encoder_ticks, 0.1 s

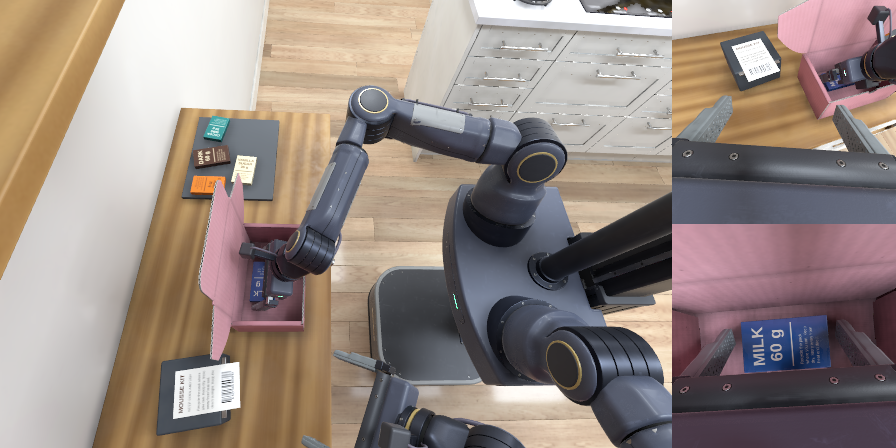R joints 11 84 64 81 63 -74 74, 620 14 881, 51 0 -86, 0 -100 0, 110. L joints 90 40 97 128 89 -26 35, 475 243 1069, 76 -31 -58, -38 -93 0, 110. Torso joints 548. Base. Camera 502 222 1614, -7 -43 -90, -100 1 7
2176,3007,2773,2969,2764,1209,2894,110,3069,2498,3151,3506,3064,1757,2448,110,548,0,0,2048

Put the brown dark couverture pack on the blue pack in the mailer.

2167,2967,2797,2983,2802,1181,2885,110,3069,2498,3151,3506,3064,1757,2448,110,548,0,0,2048
